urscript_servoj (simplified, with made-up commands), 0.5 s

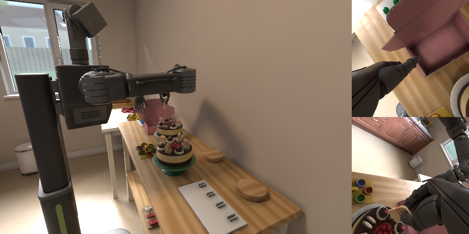R joints 93 17 -86 81 120 -70 -66, 488 68 290, 13 9 -99, -55 84 0, 1, tips 13 30 104, 20 44 105, 6 43 106, -9 34 48, -18 34 44. L joints 111 72 -118 107 100 -76 117, 454 308 210, -6 -71 -71, -7 -70 71, 11, tips 58 -74 73, 25 -94 100, 5 -101 106, -16 -95 100, -35 -81 87. Torso joints 814. Base. Camera -48 -823 486, 55 79 -27, 82 -57 0
right: servoj([1.6189, 0.2967, -1.5000, 1.4114, 2.1016, -1.2169, -1.1538])
right: rq_move(251)
right: set_thumb([0.013, 0.030, 0.104])
right: set_index([0.020, 0.044, 0.105])
right: set_middle([0.006, 0.043, 0.106])
right: set_ring([-0.009, 0.034, 0.048])
right: set_little([-0.018, 0.034, 0.044])
left: servoj([1.9288, 1.2633, -2.0551, 1.8730, 1.7516, -1.3305, 2.0375])
left: rq_move(220)
left: set_thumb([0.058, -0.074, 0.073])
left: set_index([0.025, -0.094, 0.100])
left: set_middle([0.005, -0.101, 0.106])
left: set_ring([-0.016, -0.095, 0.100])
left: set_little([-0.035, -0.081, 0.087])
set_torso([0.814])
set_base([0.000, 0.000, 0.0000])

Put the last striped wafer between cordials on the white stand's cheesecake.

right: servoj([1.4499, 0.2722, -1.5725, 1.3811, 1.9980, -1.0907, -1.2555])
right: rq_move(255)
right: set_thumb([0.014, 0.036, 0.102])
right: set_index([0.019, 0.042, 0.104])
right: set_middle([0.005, 0.039, 0.103])
right: set_ring([-0.009, 0.035, 0.048])
left: servoj([1.9328, 1.2652, -2.0528, 1.8738, 1.7545, -1.3358, 2.0367])
left: rq_move(221)
left: set_middle([0.005, -0.100, 0.106])
left: set_ring([-0.016, -0.094, 0.101])
set_torso([0.812])
